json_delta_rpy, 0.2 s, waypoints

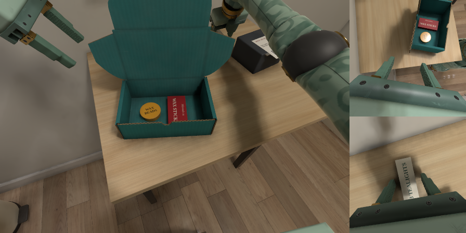R 793 -298 19, 39 -6 -92, 9 -99 10, 66. L 570 142 164, 2 -48 -88, -99 13 -10, 68. Base. Head -10 55. Camera 213 -13 377, 56 -10 -82, -18 -98 0

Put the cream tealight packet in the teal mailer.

{"right": {"position": {"x": -0.3, "y": 0.1, "z": 0.1}, "grip": 0.33}, "head": {"pan": -0.1, "tilt": 0.0}}
